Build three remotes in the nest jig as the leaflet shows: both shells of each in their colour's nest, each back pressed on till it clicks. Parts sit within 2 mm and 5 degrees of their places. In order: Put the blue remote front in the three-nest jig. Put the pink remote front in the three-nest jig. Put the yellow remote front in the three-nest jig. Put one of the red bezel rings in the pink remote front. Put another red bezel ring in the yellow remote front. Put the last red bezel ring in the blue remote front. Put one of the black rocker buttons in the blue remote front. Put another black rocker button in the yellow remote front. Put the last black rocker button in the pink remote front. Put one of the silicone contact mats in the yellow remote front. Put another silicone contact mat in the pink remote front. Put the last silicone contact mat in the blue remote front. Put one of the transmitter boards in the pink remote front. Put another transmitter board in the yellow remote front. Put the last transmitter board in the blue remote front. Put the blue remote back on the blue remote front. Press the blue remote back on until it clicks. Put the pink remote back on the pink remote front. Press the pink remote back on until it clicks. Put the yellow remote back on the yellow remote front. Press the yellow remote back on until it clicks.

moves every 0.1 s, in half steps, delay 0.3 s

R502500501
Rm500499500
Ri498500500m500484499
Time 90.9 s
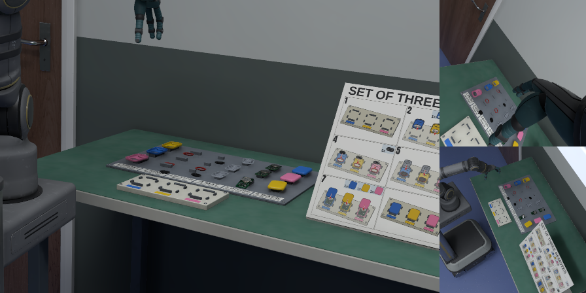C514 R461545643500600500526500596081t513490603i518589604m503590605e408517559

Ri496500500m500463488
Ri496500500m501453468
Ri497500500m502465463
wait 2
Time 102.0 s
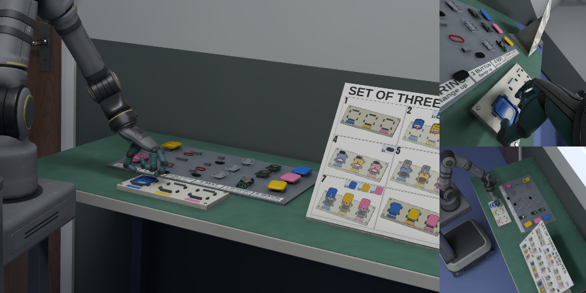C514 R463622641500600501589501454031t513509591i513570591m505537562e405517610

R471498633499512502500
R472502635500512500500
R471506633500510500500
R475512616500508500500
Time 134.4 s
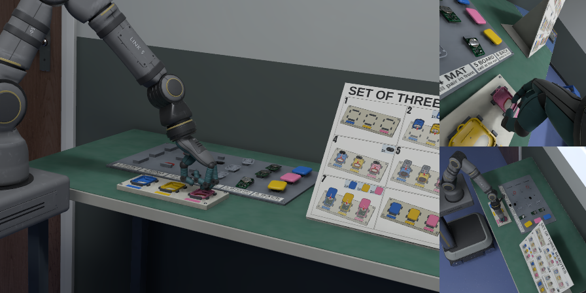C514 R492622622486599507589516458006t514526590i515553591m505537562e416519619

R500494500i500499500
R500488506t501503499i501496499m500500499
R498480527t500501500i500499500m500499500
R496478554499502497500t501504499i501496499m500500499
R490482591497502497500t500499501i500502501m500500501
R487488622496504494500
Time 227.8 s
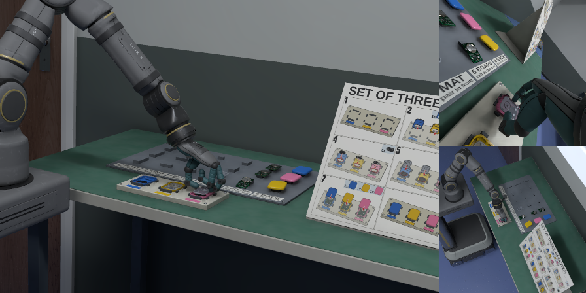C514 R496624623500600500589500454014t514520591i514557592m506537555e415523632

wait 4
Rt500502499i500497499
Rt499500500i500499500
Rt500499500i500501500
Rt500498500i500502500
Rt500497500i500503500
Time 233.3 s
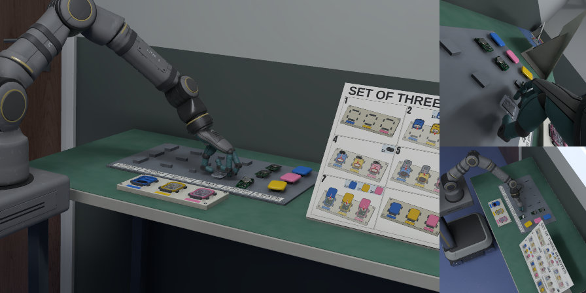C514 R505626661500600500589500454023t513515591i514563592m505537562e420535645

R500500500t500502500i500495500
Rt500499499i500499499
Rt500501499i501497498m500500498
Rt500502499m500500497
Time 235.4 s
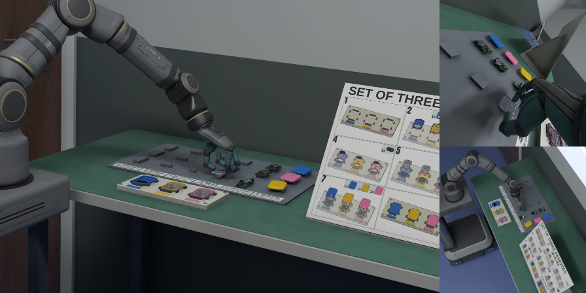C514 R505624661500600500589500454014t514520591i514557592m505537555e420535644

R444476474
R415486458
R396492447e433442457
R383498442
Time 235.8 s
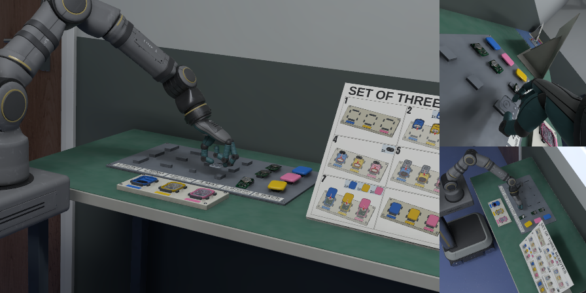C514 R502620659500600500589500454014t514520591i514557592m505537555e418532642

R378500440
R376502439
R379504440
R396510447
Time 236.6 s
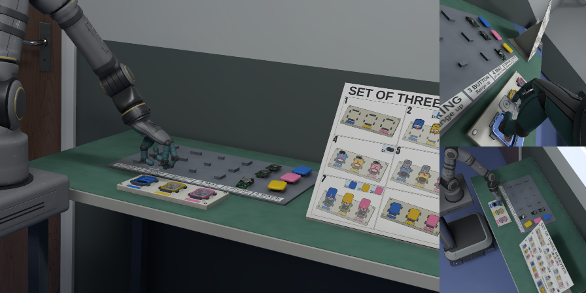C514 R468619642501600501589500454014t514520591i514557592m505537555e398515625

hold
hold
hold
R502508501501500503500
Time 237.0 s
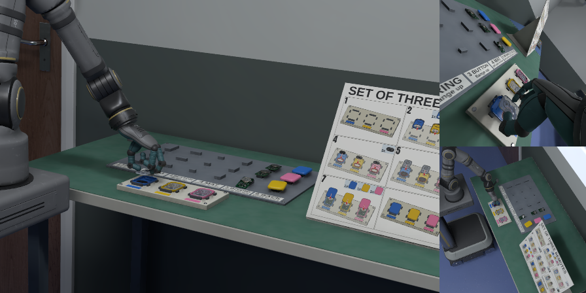C514 R463621640500600500589500454014t514520591i514557592m505537555e397514621

R502516501
R500520500502502501500
R499518502
hold
hold
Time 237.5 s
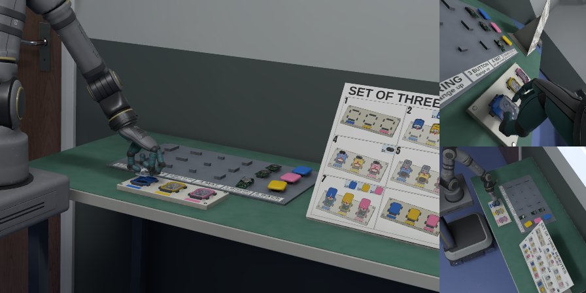C514 R463622639499600500588501453014t514520591i514557592m505537555e397514622

R502502501
hold
hold
hold
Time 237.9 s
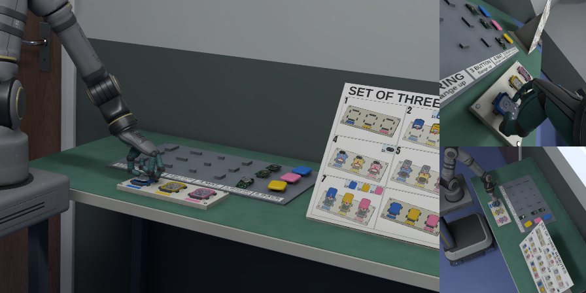C514 R462624640500600501588501453014t514520591i514557592m505537555e397515625

Rt500501499i501497499
Rt500499500i500499500
Ri500501500
Rt500498500i500502500
Rt499497500i499504500
Rt499493500i499509499m500500504
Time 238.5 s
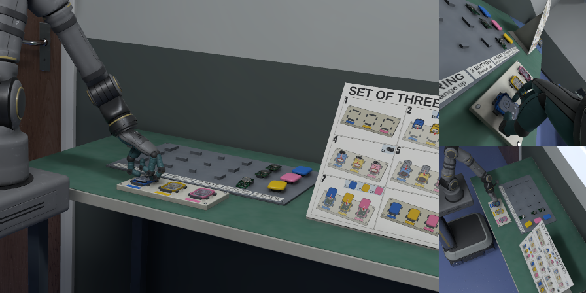C514 R463624640500600501588501453014t514520591i515557592m505537555e397515625

Rt498491500i499511499m500500505
Rm500500505
Rt500496500i499504500m500500504
hold
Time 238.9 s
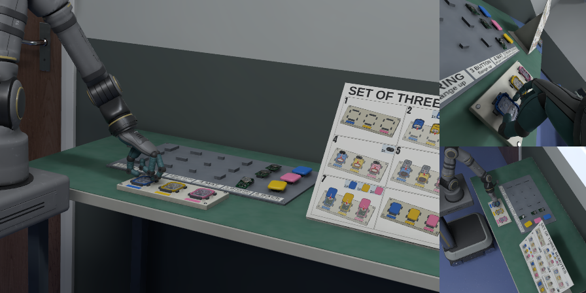C514 R463624640500600501588501453020t514516591i514561592m505537556e397515625

R500496500
R500488500
R500484500
R502482501
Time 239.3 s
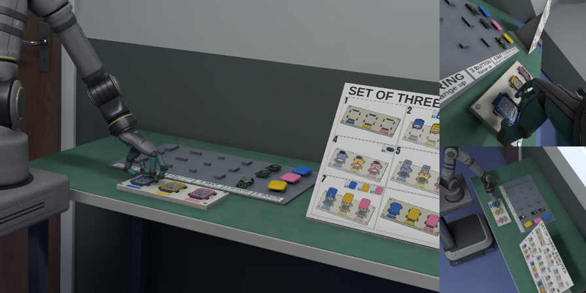C514 R463624640500600501588501453031t513509591i513570591m505537561e397515625

hold
R502492501
hold
hold
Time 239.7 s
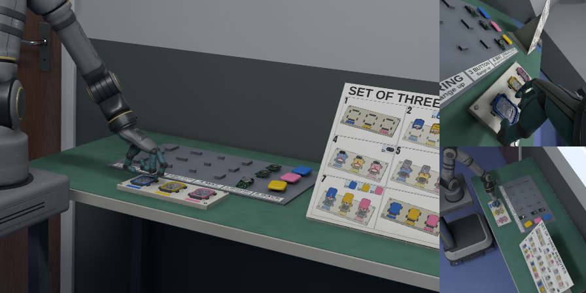C514 R462623640500600501588501453031t513509591i513570591m505537562e397515623

hold
R502494501t500503500i500497500m500500501
R508486501502500501500t500505500i500495500
R531476503505500498500i501495500
R560472506508500495500
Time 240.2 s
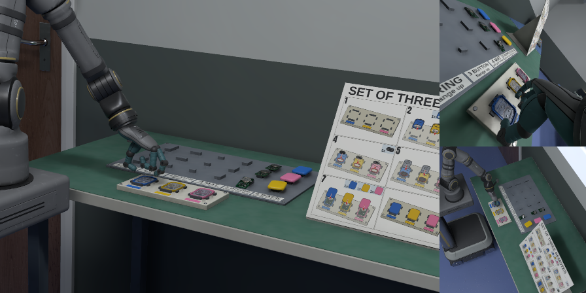C514 R463621640500600501588501453031t513509591i513570591m505537562e397514621

R600476513514500492500t501508498i501492498m500500498
R635482518520502488500t500501500i500499500m500500499
R659490521522502487500t501505499i501494499m500500498
R670498521524502483500t500497501i499503501m500500501
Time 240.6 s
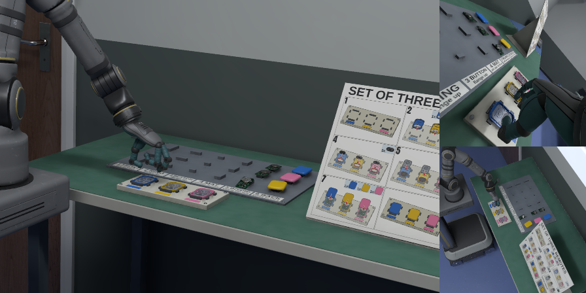C514 R466618640501600503588501453024t513514591i514565591m505537563e397514620

R674508521525500484500t500498500
R670518521525500484500
R648526517523500485500
R617530513520502488500
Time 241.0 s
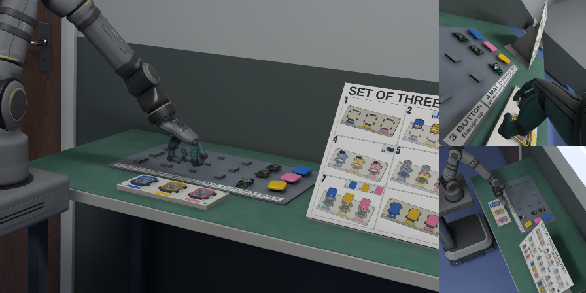C514 R485616643505599512588501452018t513518590i514560591m505537561e405519630

R576526508
R543520506
R518514503503500497500
hold
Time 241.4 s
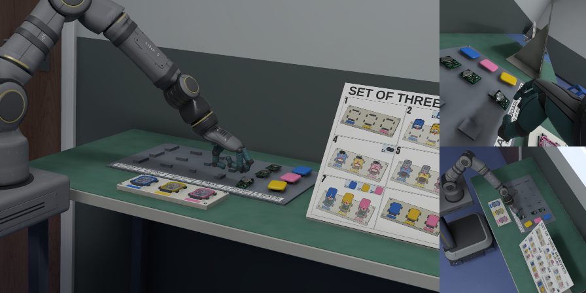C514 R513619647513596525587500452022t513515590i513563591m505537562e422528634

hold
hold
hold
R502510505500498504500
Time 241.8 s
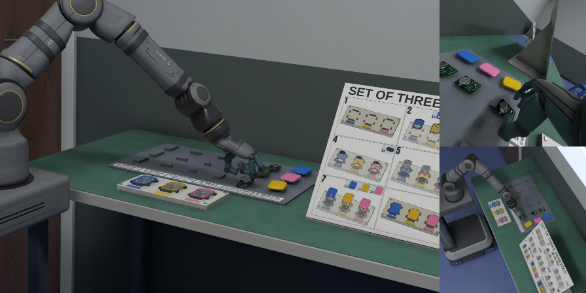C514 R519622648515595528587500451022t513515590i513564591m505537562e426531634

R503518508501494509500
R505520508
R504518506
hold
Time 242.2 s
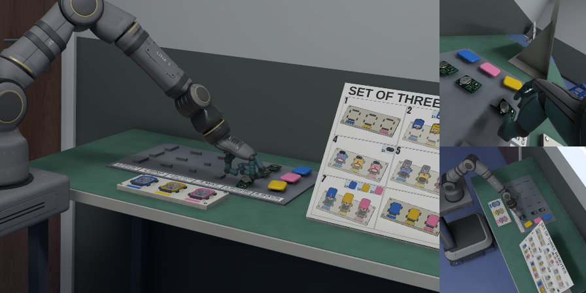C514 R519622648515595528587500451022t513515590i513564591m505537562e426531634

hold
hold
hold
Rt500502500i500497500
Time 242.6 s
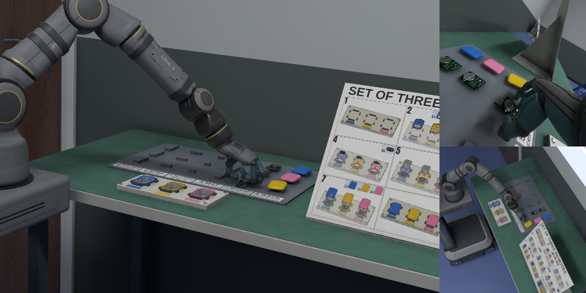C514 R519626649511595529588503454022t513515590i513564591m505537562e429533633

Rt501504500i501495500
R500502500t501505500
Ri501495500
Ri500495500
Rt500502500i500495500
Rt500498500i500499500
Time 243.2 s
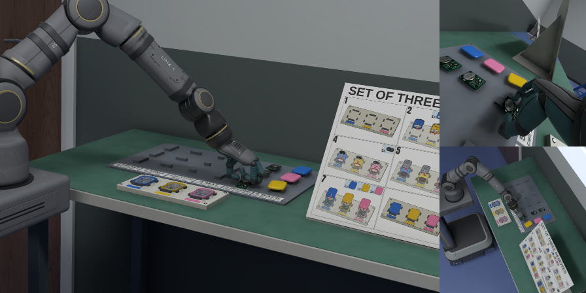C514 R519626649511595529588504454017t514519590i514559591m505537562e429533633

Rt500501499i501498499m500500499
Rt500502499i501497499m500500497
Rt500504499i500496499
Ri500496499m500500497
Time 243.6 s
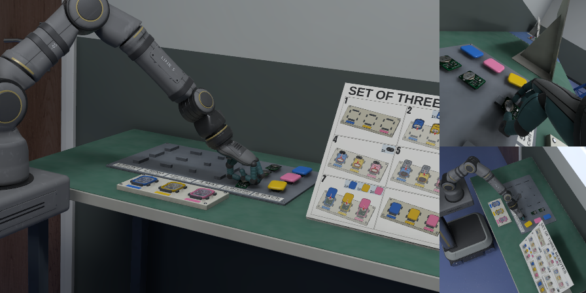C514 R519626649511595529588504454014t514520591i514556592m505537562e429533633

R500498500m500500497
R500498500
R500496500m500500497
R500494500
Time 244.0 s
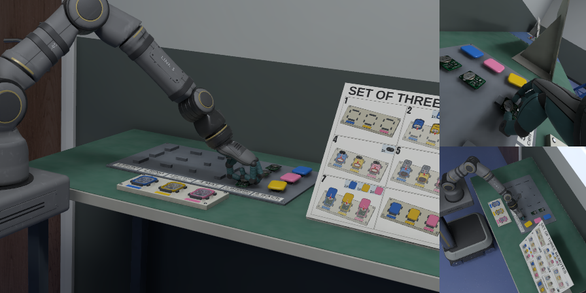C514 R519626649511595529588503454013t514520591i514555591m505537559e429533633

R500492500
R500490500i501495498m500501498
hold
hold
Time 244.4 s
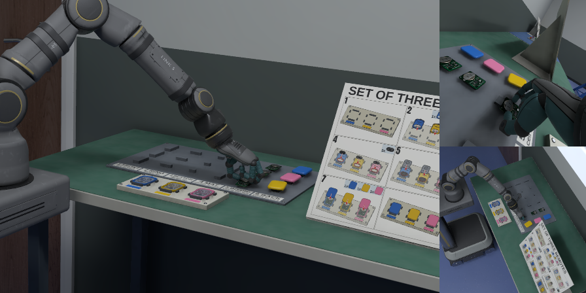C514 R519625649511595529588504454013t514521591i514556592m505537556e429533633

hold
hold
R502492501
R500484500m500499501
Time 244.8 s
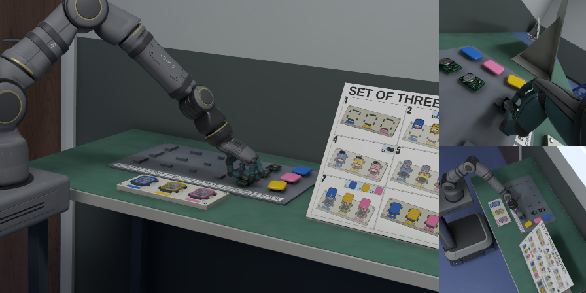C514 R519624649511595529588504454013t514521591i515556592m505538554e429532632

R498472499
R492466493499500502500
R477464476492502503500
R461464457484502507500e467464474
R441474436477502510500
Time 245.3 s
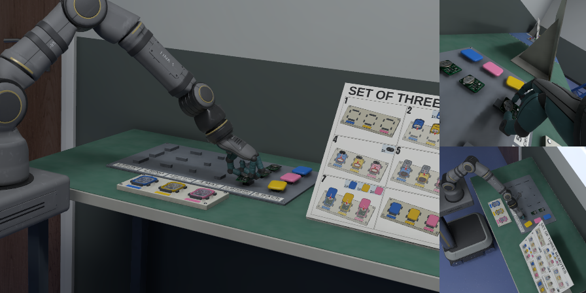C514 R519623649511595529588504454013t514521591i515556592m506537554e428531631

R426486420472504513500
R416500412469504514500
R414510411469504514500
R425518422472504511500
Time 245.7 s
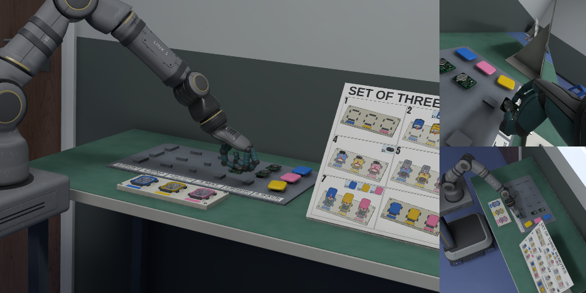C514 R514617643509597523588503453013t514521591i515556592m506537555e423526628

R441522436477504508500
R462520460484502507500
R479518477
hold
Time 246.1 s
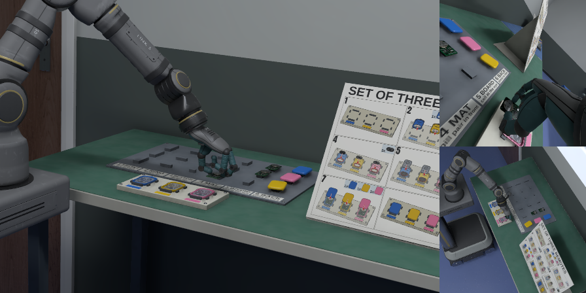C514 R501618629503600506587501451013t514521591i515556592m506537555e416521626

hold
hold
hold
R502508501
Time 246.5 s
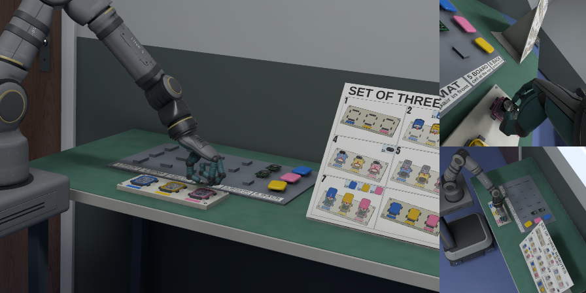C514 R496621623500600500586500450013t514521591i515556592m506537555e415521627

R502516501502500501500
R502520501
R500518500
hold
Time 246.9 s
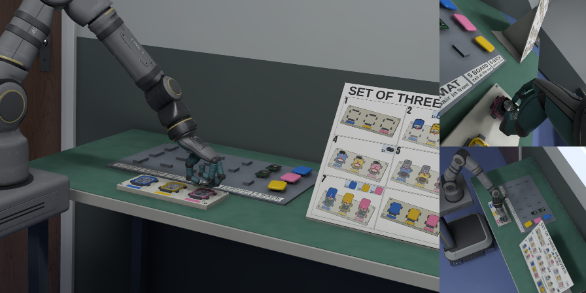C514 R496622623500600500586500450013t514521591i515556592m506537555e415521627

hold
hold
hold
Rt500501499i500498499
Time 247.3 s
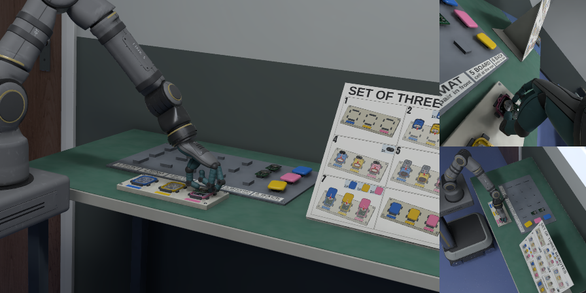C514 R496624623500600501586501450013t514521591i515556592m506537555e416522629

Rt499500500i500499500
Rt500499500i500501500
Rt500498500i500502500
Rt500497500i500503500
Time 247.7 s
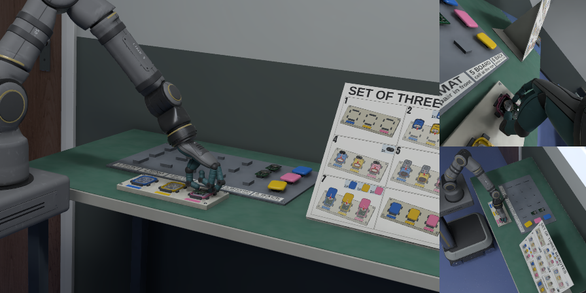C514 R496624623500600501586501450013t514521591i515556592m506537555e416522629

Rt500496500i500504500
Rt499492500i499510499m500500503
Rt497491500i498515499m500500505
Rt498494500i499509499m500500505
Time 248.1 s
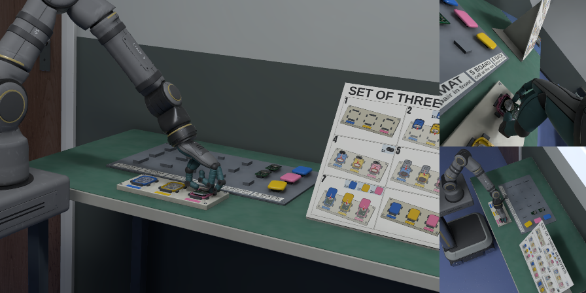C514 R496624623500600501586501450016t514519591i514558592m506537555e416522629

Rt500497500i499503500m500500504
Rm500500503
hold
R501496503
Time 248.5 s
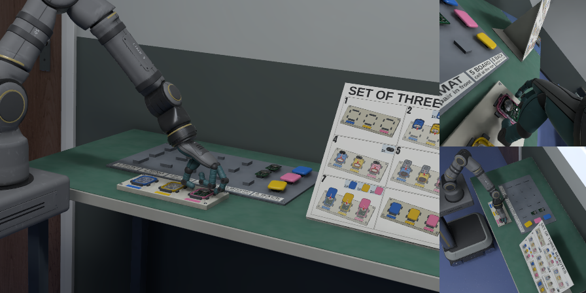C514 R496624623500600501586501450031t512510591i513570591m506537559e416522629

R501488503
R502484501
R500482500
R500486500
hold
